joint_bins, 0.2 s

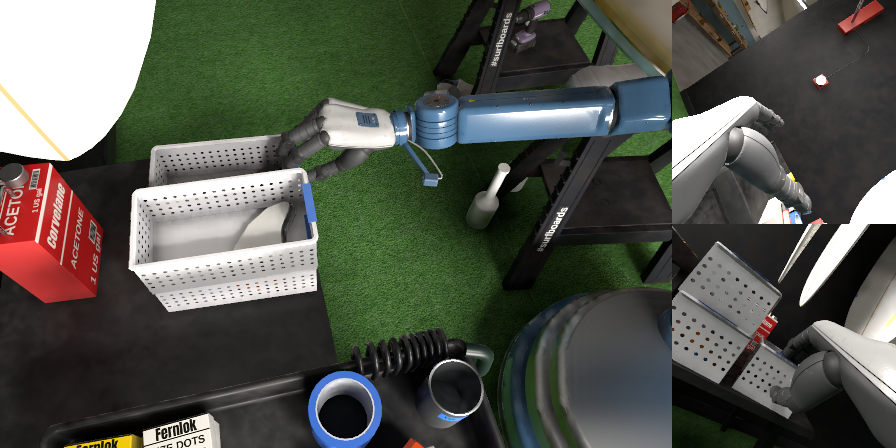R joints -24 14 37 91 -43 13 67, 494 -737 67, 67 -30 -68, 62 -28 74, 32, tips 21 38 177, 34 90 178, 9 93 178, -14 57 93, -30 56 85. L joints -25 12 -20 132 -32 -9 127, 537 44 379, 55 -82 14, -82 -56 -4, 136, tips 21 15 175, 30 -148 177, 6 -149 178, -18 -150 173, -40 -147 146. Torso joints 312. Camera 743 -235 812, -29 -42 -86, -84 54 2

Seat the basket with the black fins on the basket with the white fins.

130 127 128 126 128 129 126 46 128 130 128 128 127 128 128 125 128 128 128 128 128 128 128 128 128 128 128 128 128 128 255 128 128 128 128 128 128 128 128 128 128 128 128 128 128 128 128
